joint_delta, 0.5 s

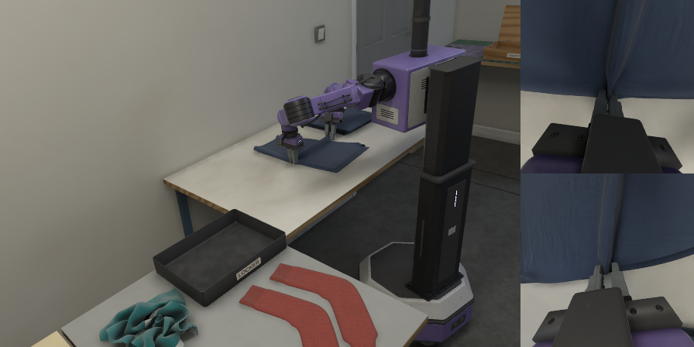R joints 72 8 88 79 -68 -82 -25, 439 110 27, -17 30 -94, 89 45 -2, 18. L joints 112 87 43 119 -78 -75 -25, 385 369 19, 2 -8 -100, -98 -20 -1, 7. Torso joints 752. Base. Camera -1062 1425 900, 76 -46 -46, -56 -82 -10

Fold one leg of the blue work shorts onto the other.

R503438511387566458464534 L496495496496498504499498 B500500500
